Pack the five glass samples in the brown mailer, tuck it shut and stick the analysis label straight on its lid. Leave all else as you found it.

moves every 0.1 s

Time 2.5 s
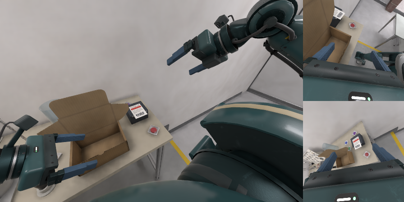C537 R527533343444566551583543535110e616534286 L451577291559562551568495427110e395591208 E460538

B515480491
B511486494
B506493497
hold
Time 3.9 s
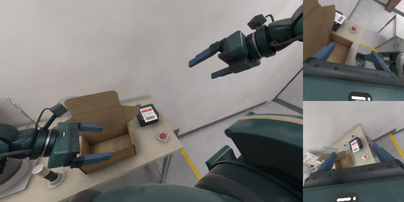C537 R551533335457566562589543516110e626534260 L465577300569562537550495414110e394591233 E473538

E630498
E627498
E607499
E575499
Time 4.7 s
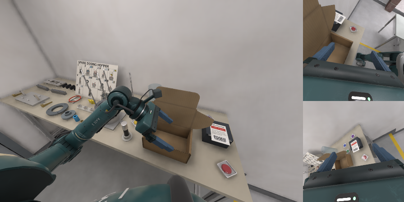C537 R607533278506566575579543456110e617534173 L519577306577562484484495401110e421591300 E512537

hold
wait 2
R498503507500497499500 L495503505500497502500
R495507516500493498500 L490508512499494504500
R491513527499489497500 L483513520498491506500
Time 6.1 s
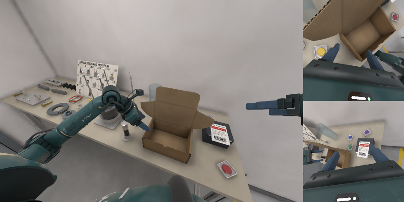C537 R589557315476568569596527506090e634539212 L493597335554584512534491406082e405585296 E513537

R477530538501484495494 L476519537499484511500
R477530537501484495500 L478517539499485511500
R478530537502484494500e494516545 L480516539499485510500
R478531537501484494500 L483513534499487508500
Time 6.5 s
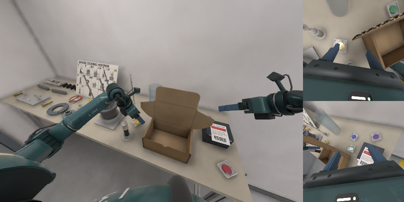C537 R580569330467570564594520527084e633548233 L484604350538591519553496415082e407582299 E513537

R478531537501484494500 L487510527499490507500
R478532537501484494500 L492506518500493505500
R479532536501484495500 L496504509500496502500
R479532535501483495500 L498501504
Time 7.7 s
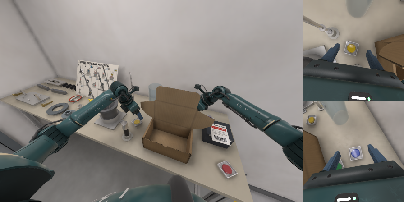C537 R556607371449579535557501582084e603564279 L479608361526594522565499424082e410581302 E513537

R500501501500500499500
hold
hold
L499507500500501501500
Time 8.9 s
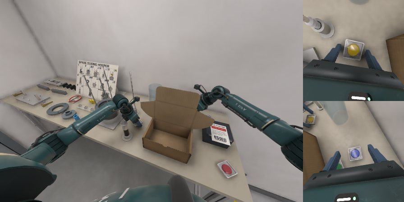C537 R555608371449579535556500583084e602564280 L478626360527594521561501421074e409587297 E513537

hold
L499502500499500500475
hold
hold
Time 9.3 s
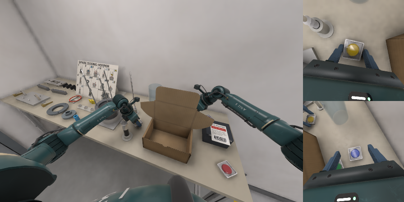C536 R555608371449579535556500583084e602564280 L478626360527594520561499421061e409587297 E513537

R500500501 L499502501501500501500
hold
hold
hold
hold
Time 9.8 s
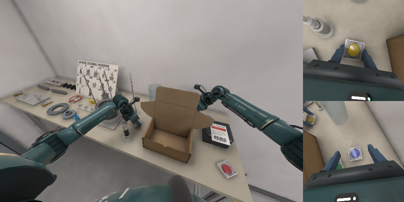C536 R555608371449579535556500583084e602564280 L478626360527594521561500421054e409587297 E513537

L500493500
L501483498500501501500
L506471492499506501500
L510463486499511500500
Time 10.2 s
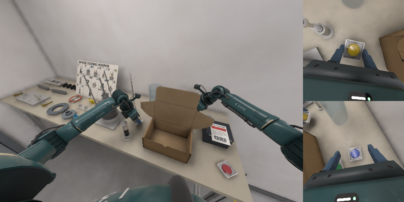C537 R555608371449579534556500583084e602563280 L479617358527594519556500417055e409584299 E513537

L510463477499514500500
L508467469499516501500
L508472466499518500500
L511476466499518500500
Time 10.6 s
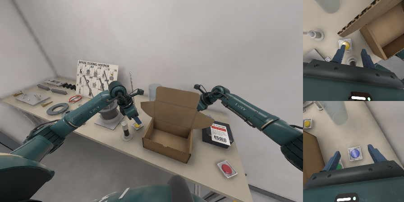C537 R555608371449579534556500583084e602563280 L483602345531594511534500406049e407580301 E513537

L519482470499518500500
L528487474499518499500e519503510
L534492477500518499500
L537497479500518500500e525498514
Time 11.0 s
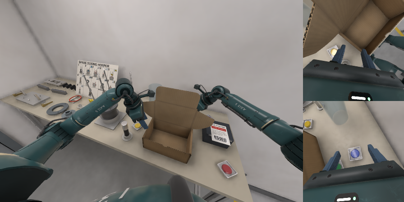C537 R555608371449579534556500583084e602564280 L496597333534594502506500400049e414580305 E513537

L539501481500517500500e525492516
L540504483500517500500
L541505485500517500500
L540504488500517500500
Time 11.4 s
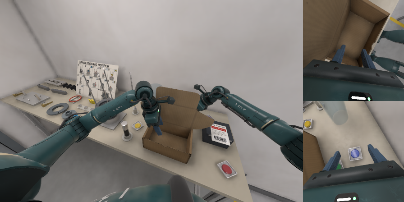C537 R555608371449579534556500583084e602564280 L514599326533594494480500402049e428578312 E513537

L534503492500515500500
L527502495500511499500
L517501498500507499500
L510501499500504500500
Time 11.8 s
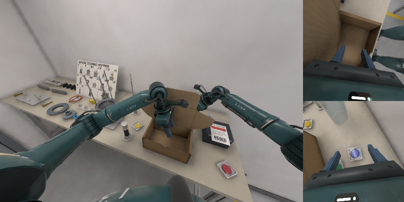C537 R555608371449579534556500583084e602564280 L525599324532594488465500406049e439577314 E513537

hold
L501500500
hold
hold
L492497501500497500500
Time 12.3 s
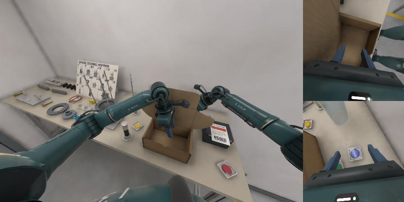C537 R555608371449579534556500583084e602564280 L525599324531594488465500406049e440577314 E513537

L483495502500494500500
L472492504500490500500
L464490506500487501519
L458488507500484502500
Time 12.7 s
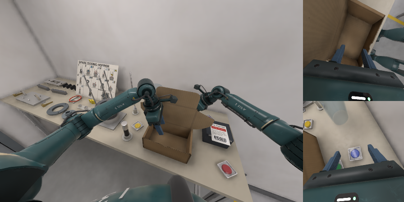C537 R555608371449579534556500583084e602564280 L511595326532595494481500402056e430576313 E513537

L456489508500483502533
L458492509500484502500
L460494511500484502532
L464499515500483502500
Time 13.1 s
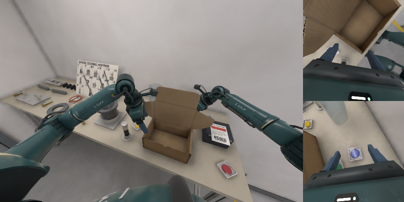C537 R555608371449579534556500583084e602564280 L493592331530595503507501400092e414574309 E513537

L469505519499483501500
L476512524499483501500
L482518530500483502500
L487524533500483502500
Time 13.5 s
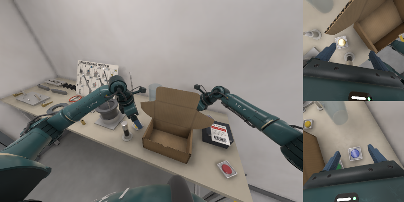C537 R555608371449579535556500583084e602564280 L484597341527596508530500405102e407573305 E513537

L490525533500484501500
L493522528500487501500
L495517522500490501500
L497511515501493501500
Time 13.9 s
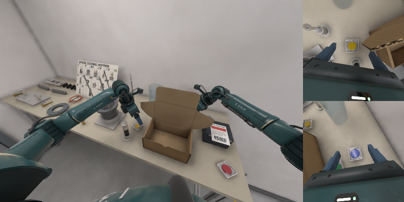C537 R555608371449579535556500583084e602564280 L480608354523597513550500414102e408576305 E513537

L499507508501496500500
L500503503
hold
hold
hold
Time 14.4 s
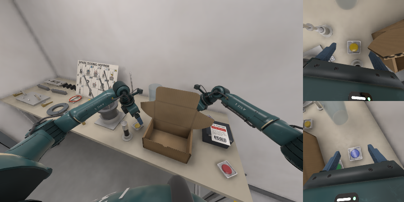C537 R555608371449579535556500583084e602564280 L480609355523596514552500415102e409576305 E513537

L499506500
L499514499500500500496
L499522498499500501500
L498527498
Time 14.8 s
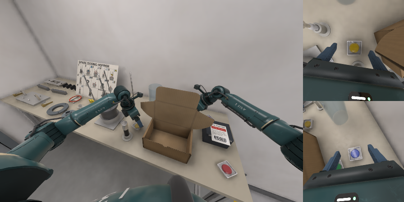C537 R555608371449579534556500583084e602564280 L479616355522597513552500415098e408578303 E513537

L499526498
L499522499500500500496
L500516500
L500513500
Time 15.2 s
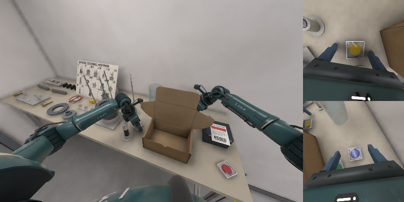C537 R555608371449579534556500583084e602564280 L479625354522597513552500415094e408581301 E513537

L500507500
hold
L500500500500500500460
L500500500500500500460
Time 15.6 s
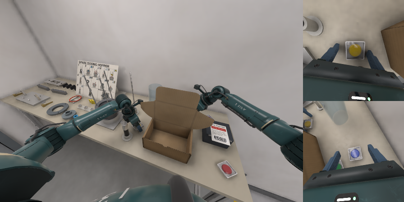C537 R555608371449579535556500583084e602564280 L479626354522597513552500415080e408581301 E513537

L500500501500500500464
hold
hold
hold
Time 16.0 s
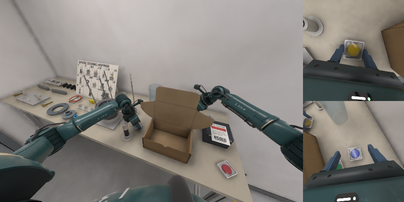C537 R555608371449579534556500583084e602564280 L479626354522597513552500415056e408581301 E513537

hold
hold
hold
L500500499500500500504
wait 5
L500491502
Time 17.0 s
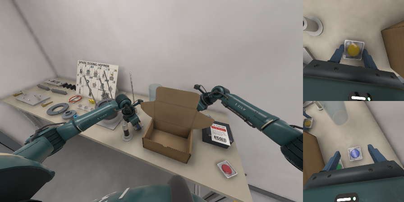C537 R555608371449579534556500583084e602564280 L479626354522597513552500415056e408581301 E513537

L501480503500501500500
L503468505498506499500
L505461503497511498500
L507461487498514498500
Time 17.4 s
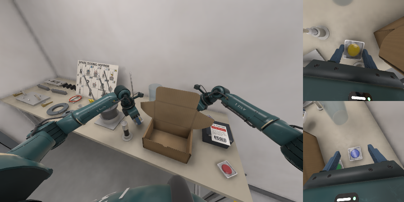C537 R555608371449579534556500583084e602564280 L480613356524597509544497410056e409577305 E513537

L508466467500516499500
L512472458502517500500
L518477457502517500500
L528484464501518500500
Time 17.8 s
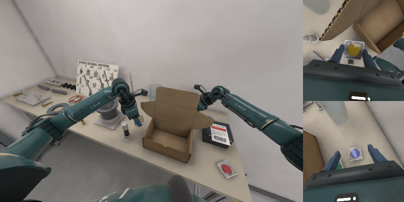C537 R555608371449579534556500583084e602564280 L486600340527596505521499402056e408573306 E513537

L537490471500519500500
L543497476500519501500
L546501480501518501500
L548503485501518500500
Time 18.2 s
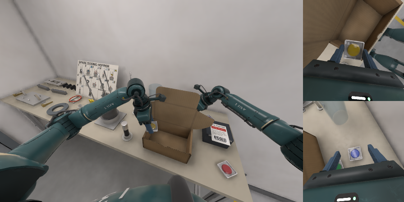C537 R555608371449579534556500583084e602564280 L504597328526596498492500400056e422574312 E513537

L547504488500518500500
L540504492500515500500
L533503495500512500500e532501504
L522502497500508500500
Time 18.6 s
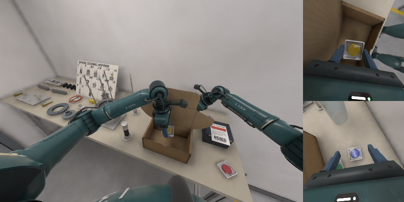C537 R555608371449579534556500583084e602564280 L522599324525597492468500405056e439574316 E513537

L512501499501505500500
L504500500
L501500500
hold
hold
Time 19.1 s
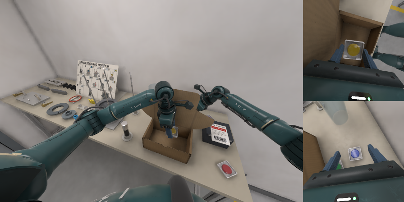C537 R555608371449579535556500583084e602564280 L525599324524597491464501407056e443574316 E513537

L499509499
L498520498499501500500
L497531498
L497540498
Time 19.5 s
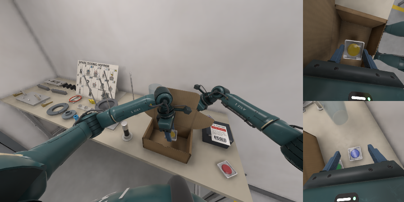C537 R555608371449579534556500583084e602564280 L525608323524597490463500407056e441577314 E513537

L498542499
L499539500
L499530500
L500519500500500499514
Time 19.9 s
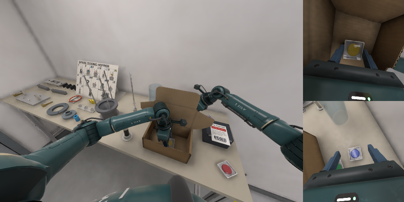C537 R555608371449579534556500583084e602564280 L524624323524597490463500407056e438583310 E513537

L500509500500500500512
hold
hold
hold
hold
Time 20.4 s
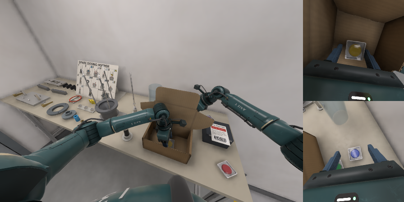C536 R555608371449579535556500583084e602564280 L525625324525596491463500407067e438584310 E513537

R499506500 L498498496
R499514500500500501494 L498486496500500500500
R498522500 L498467496501499499500
R498525500 L496455494502499498500e497489507
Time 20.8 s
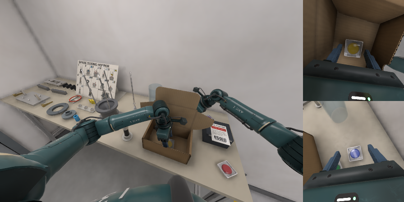C537 R555613371448579534556501583084e601566280 L524618322525596491464501407068e438581312 E513537

R499525499500500500504 L493453492503498498500e496489506
R500522499500500500490 L491456491503497498500
R500517500 L493466491503498498500
R500513500 L495478494502498499500
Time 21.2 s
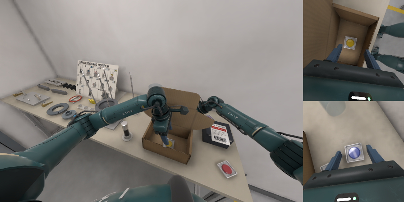C537 R554623371448578534556501583074e598570279 L520599318529596497467507406068e435576314 E513537

R500507500 L497490497
L499497499
hold
R500500500500501499474
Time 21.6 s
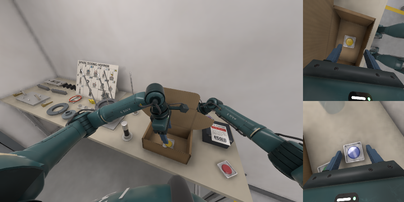C537 R554625371448578534556501583074e598571279 L519596318529596497468507405068e435575315 E513537

hold
R500500500500500500500
hold
R500500500
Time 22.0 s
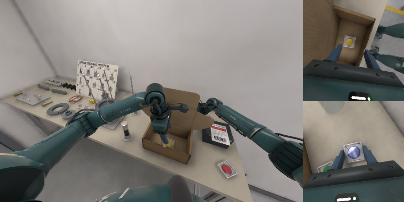C537 R554625371449579535556500583054e598571279 L520596318529596497468507405068e435575315 E513537

hold
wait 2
R501491499 L497491498501499499500e495492503
R502480496 L494481496502498498500e489484506
R507467490501499500500 L488470495503496497500e486479507
